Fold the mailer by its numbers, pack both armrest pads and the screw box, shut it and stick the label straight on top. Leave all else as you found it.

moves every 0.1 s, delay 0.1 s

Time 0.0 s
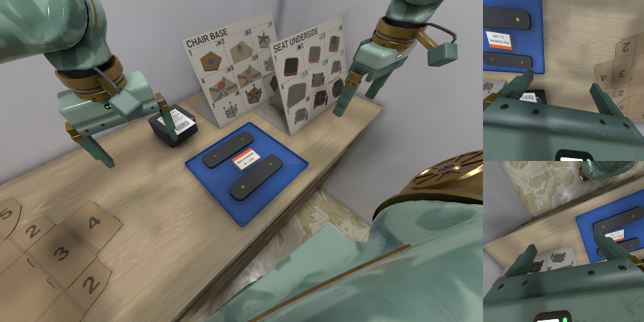C554 R565565339499600500417500444110e604483285 L451568306500600499417500444110e403518253 E466553

hold
E510498
E536495
E569490
E596485
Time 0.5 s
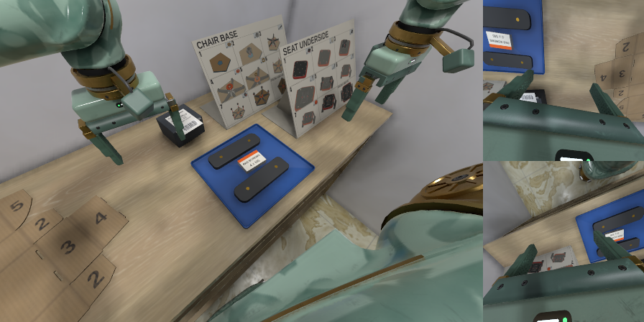C553 R573565334499600500413500451110e608483277 L457568309500600499413500451110e405519260 E471553

E608483
E598485
E569489
hold
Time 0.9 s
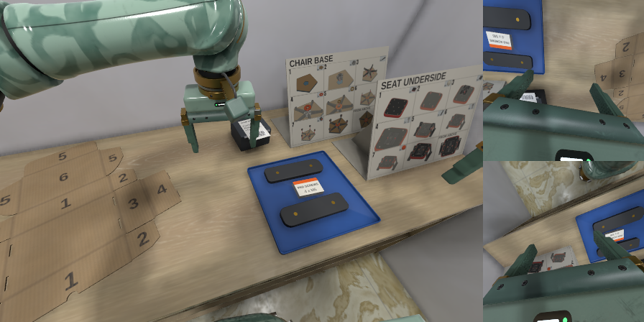C549 R609567293500600500400500491110e617485227 L493569319500600499400500491110e425520296 E495549

hold
hold
hold
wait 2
L500499499
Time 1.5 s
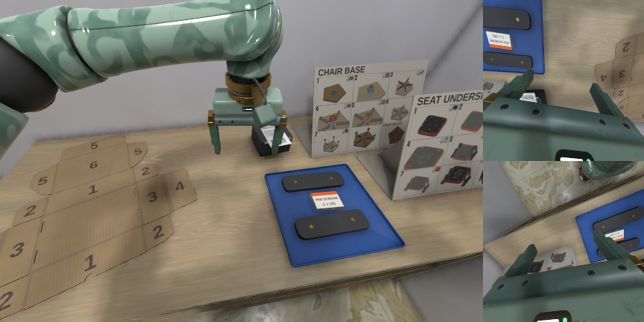C548 R614567284500600500400500499110e616485217 L501569319500600499400500500110e431520301 E500548

R500496499e500497499 L500496499e500488496
R500488498e501491497 L500488499e501470491
R500479498501500500500e502484496 L500478498501500500500e502459486
R500474498e502480496 L500472498e503457485
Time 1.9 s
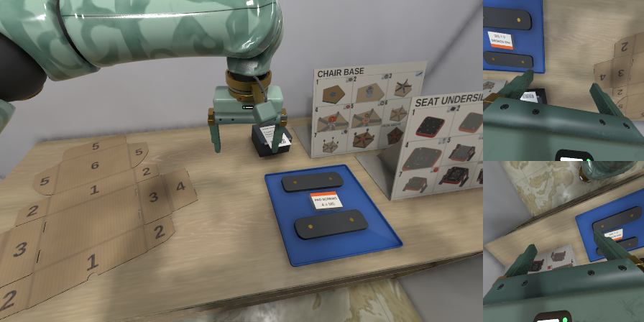C548 R614566285499600500400499499110e616486217 L501569320500600499400499500110e432517301 E500548

R500475498e502480498 L499475499e503464487
R499478500e502481499 L499478500e503470489
R499480501e503482500 L500480501e503474491
R500482500e504483502 L500483500e504477492
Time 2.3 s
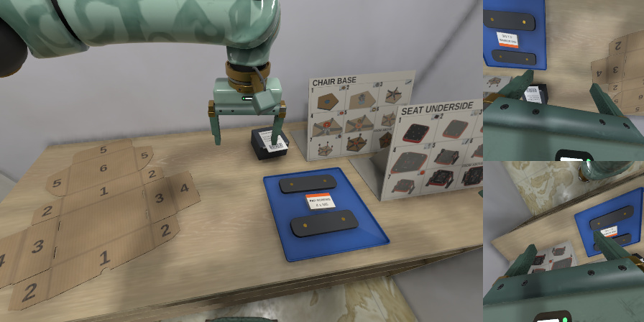C548 R614565289499600501400500499110e617486221 L501567324500600500400500500110e433510300 E500548

R500488500e506485504 L500488500e504481494
R500496501e504492504 L500496501e502490497
R500500501500500500500e502499502 Le501498499
Re500502500 L500501500499500500500
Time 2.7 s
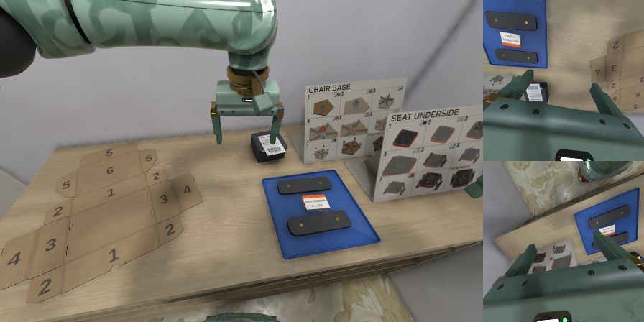C548 R614568292499600501400499499110e619487225 L501571327500600500400500500110e434509300 E500548

hold
L499498499
B499501500
B497505502
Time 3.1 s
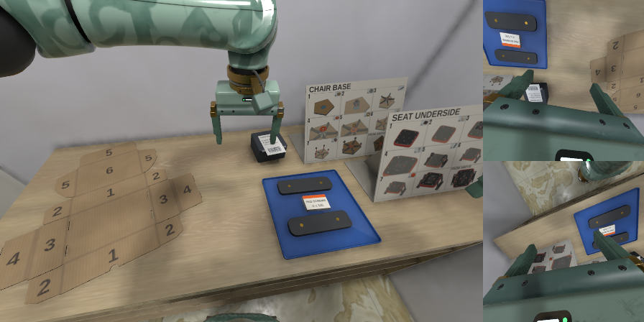C548 R614568292499600501400499499110e619487225 L501570327500600499400500500110e435509300 E500548

B492511504
B487519507
B482526510
B478532512
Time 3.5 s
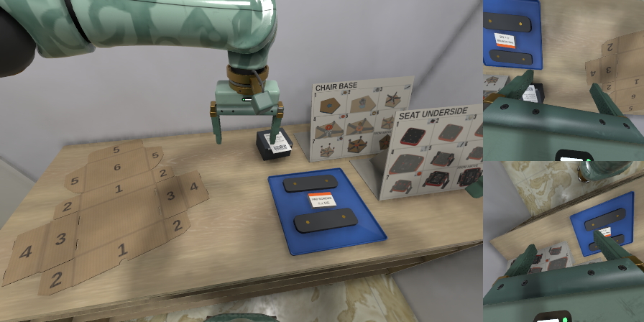C548 R614568292499600500400499499110e620487225 L501570327499600499400499500110e436509301 E500548

B474536514
B471540515
B469544516
B468545517
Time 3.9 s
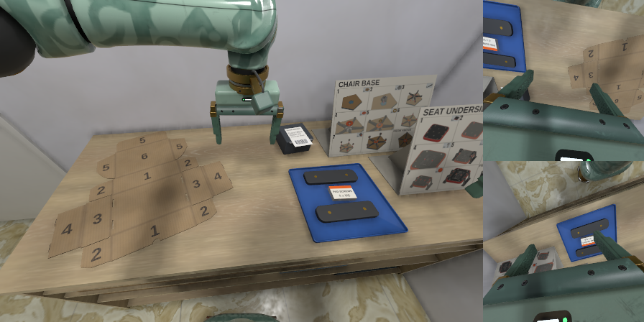C548 R614568292499600500400499499110e621487225 L501570327499600499400499500110e437509302 E500548

B467546518
B467545518
B468544517
B471541515
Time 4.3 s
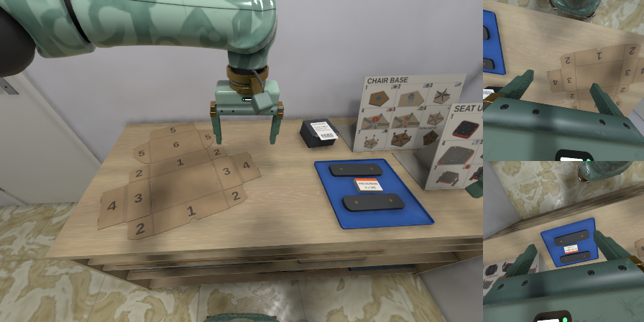C548 R614568292499600501400499499110e622487225 L501570327500600499400500500110e438509302 E500548

B475537513
B478532512
B482525510
B486519507
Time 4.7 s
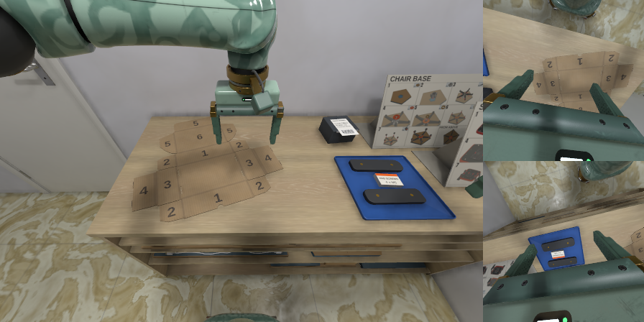C548 R614567292500600501400500499110e621487225 L501570327500600499400500500110e437509301 E500548

B492512504
B496505502
hold
hold
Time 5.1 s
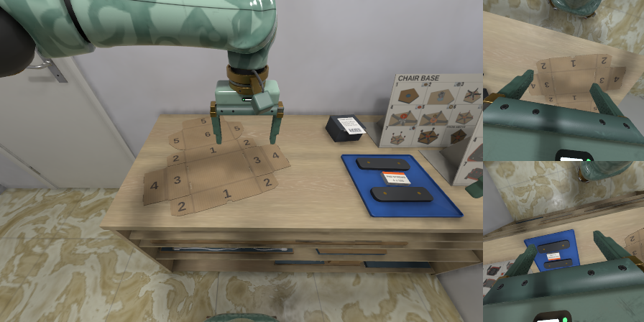C548 R614567292500600501400500499110e619487224 L501570327500600499400500500110e435509300 E500548

hold
hold
hold
hold
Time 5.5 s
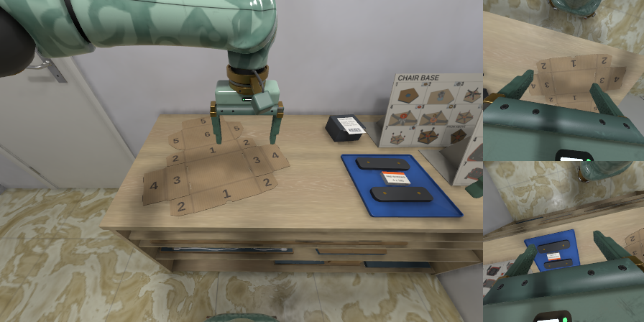C548 R614567292499600501400499499110e619487225 L501570327500600499400500500110e435509300 E500548

hold
L497502501
L490510503500499499500e489512504
Re500500500 L482520506500498499500e479525507
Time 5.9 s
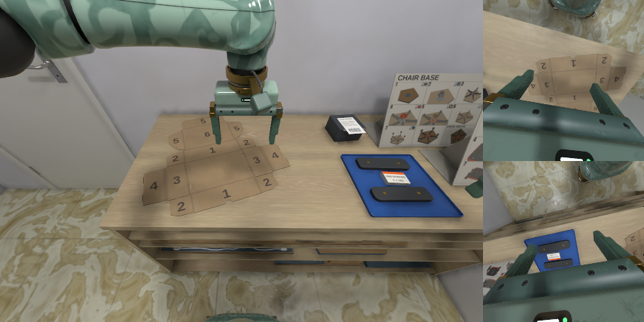C548 R614568292499600501400499499110e619487225 L500571328500600499400500500110e434509300 E500548

L473530509501496498500e469536507
L464539511502494498500e462547505
L456546510503492499500e458554500
L450550508504490500500e455556492
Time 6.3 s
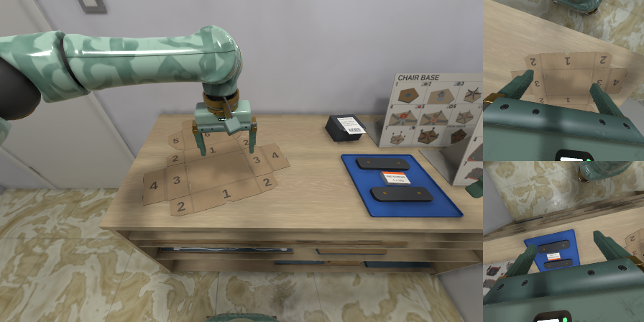C548 R614568292499600501400499499110e619487224 L487585331502600501400502493110e422524303 E500548

L447550506505489500500e454555484
L448545502506489501500e458549479
L450539498506489503500e464541476
L457531496505490504500e471531477
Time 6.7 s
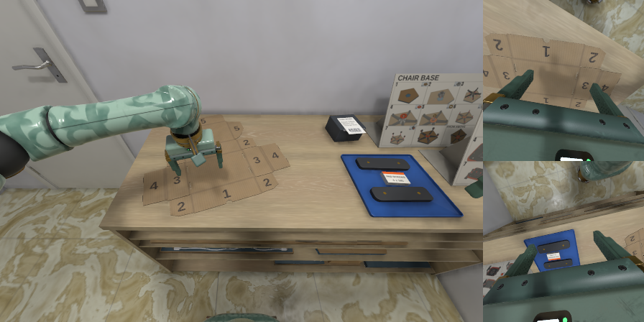C548 R614568292499600501400499499110e619487224 L465606333500600509403502477110e403547297 E500548

L468521496504493503500e480520482
L482512497502496502500e489511490
L493504499501498501500
hold
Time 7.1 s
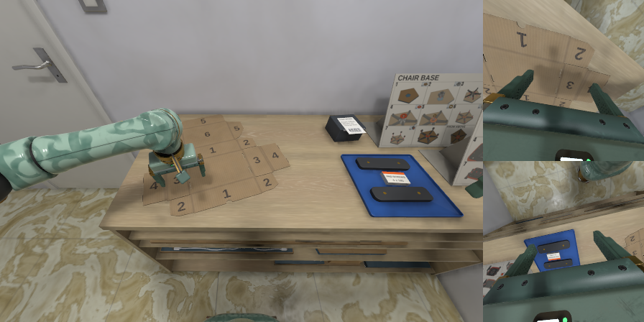C548 R614567292499600501400499499110e619487225 L454614332496599513405500468110e393557289 E500548

hold
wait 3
R501500500
R503502501501501501500
R505504503502502502500e509510497
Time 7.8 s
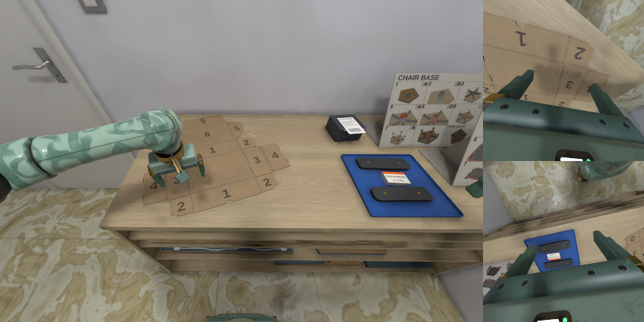C548 R614567292499600501400499499110e619487225 L454614332496599513405500468110e393557289 E500548

R507506505503503503500e513516496
R510509506503504505500e516522497
R511512508504505506500e518527497
R511517510504505506500e519532499
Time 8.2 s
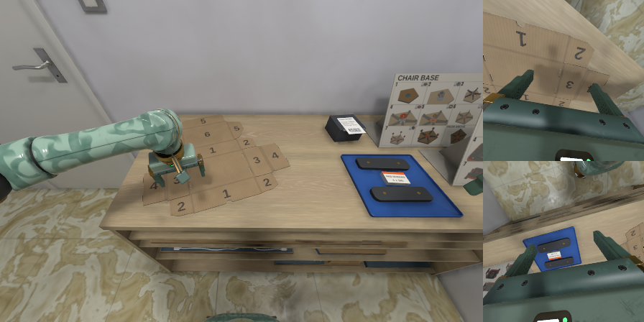C548 R617570295494600504400494503110e624494223 L454614332496599513405500468110e393557289 E500548

R511521513504505507500e520537501
R509525515503505508500e520543504
R506530518503506508500e519548508
R501535521503505508500e516552512
